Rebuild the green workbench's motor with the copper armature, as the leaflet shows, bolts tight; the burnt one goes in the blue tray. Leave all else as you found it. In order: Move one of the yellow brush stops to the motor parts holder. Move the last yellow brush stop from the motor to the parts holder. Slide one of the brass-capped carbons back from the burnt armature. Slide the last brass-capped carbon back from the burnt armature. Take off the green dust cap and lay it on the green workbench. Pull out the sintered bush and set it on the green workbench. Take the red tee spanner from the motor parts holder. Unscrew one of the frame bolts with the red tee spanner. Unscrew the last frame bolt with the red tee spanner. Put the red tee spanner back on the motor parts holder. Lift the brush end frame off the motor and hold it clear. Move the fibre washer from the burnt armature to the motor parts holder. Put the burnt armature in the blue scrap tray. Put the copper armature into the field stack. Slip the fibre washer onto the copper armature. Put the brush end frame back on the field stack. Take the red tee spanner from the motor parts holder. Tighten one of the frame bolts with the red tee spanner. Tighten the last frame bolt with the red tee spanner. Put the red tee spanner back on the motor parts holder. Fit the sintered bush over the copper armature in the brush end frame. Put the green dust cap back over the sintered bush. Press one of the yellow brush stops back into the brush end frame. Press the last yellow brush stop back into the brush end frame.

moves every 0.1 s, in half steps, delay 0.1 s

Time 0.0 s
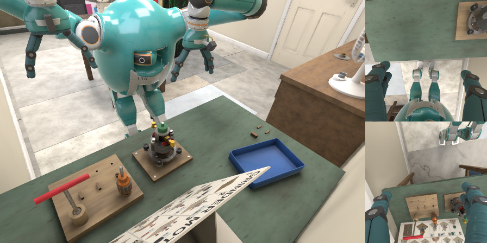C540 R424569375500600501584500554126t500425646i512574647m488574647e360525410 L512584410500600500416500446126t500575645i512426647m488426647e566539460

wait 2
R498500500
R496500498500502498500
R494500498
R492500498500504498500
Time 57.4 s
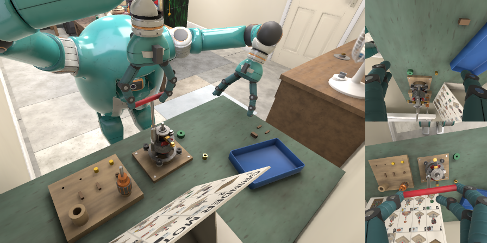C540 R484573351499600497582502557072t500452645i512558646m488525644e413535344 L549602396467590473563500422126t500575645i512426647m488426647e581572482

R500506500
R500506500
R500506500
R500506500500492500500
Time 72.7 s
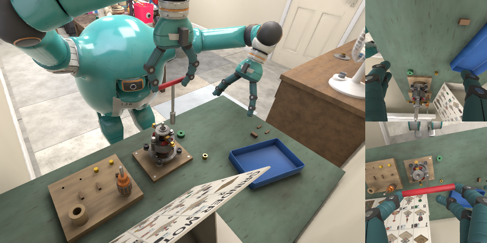C540 R497566360502600500584499554074t500450645i512556646m488525645e426532349 L549602396467590473563500422126t500575645i512426647m488426647e581572482

R500512500
R500520500501500503500
R498522499
R498520499500500500500t500523498i500466498
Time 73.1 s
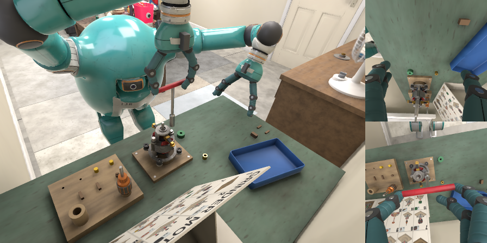C540 R497569361499600500584501555074t500450645i512556646m488526645e427534348 L549602396467590473563500422126t500575645i512426647m488426647e581572482

R499514497
hold
hold
hold
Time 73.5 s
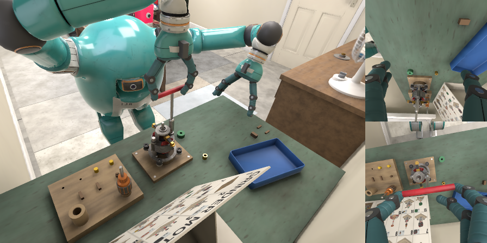C540 R497572360499600500584501555074t500450645i512556646m488526645e426535347 L549602396467590473563500422126t500575645i512426647m488426647e581572482

R500500500
R498500499501500498500
R498504499
R500504500
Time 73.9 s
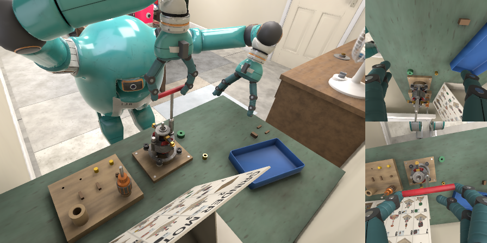C540 R497573360499600500584500555074t500450645i512556646m488526645e426535347 L549602396467590473563500422126t500575645i512426647m488426647e581572482

R500506500
R500508500
R500508500
R502510501500494500500
